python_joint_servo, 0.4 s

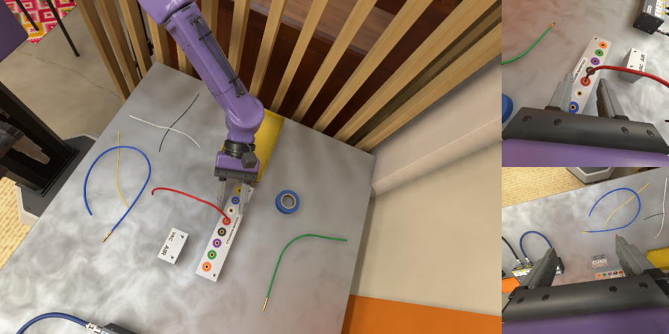R joints 143 40 60 115 98 100 -149, 404 -129 275, 0 0 -100, 0 100 0, 94. L joints 102 7 26 52 52 -50 89, 694 28 69, 26 -78 -58, -95 -31 0, 40. Torso joints 703. Camera 702 -126 683, -1 40 -92, 91 39 16
right.servo_j([2.504, 0.699, 1.050, 2.004, 1.711, 1.745, -2.604])
right.gripper.move(0.094)
left.servo_j([1.774, 0.122, 0.461, 0.903, 0.915, -0.871, 1.554])
left.gripper.move(0.040)
torso.move(0.703)

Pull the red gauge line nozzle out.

right.servo_j([2.504, 0.698, 1.051, 2.004, 1.711, 1.745, -2.603])
left.servo_j([1.700, 0.055, 0.467, 0.802, 0.916, -0.854, 1.578])
